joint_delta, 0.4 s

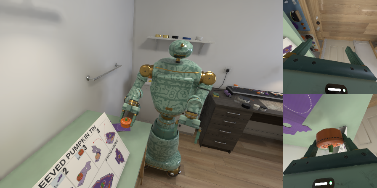R joints 18 24 -13 135 51 -124 75, 476 -266 116, 64 -11 -76, 16 99 -1, 75. L joints 31 -9 -17 118 65 -159 73, 498 110 127, 43 -8 -90, 20 98 1, 110. Torso joints 298. Base. Camera 1110 -27 657, -88 -21 -43, -26 96 7

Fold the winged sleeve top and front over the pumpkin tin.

R531440420486454478511490 B500500500
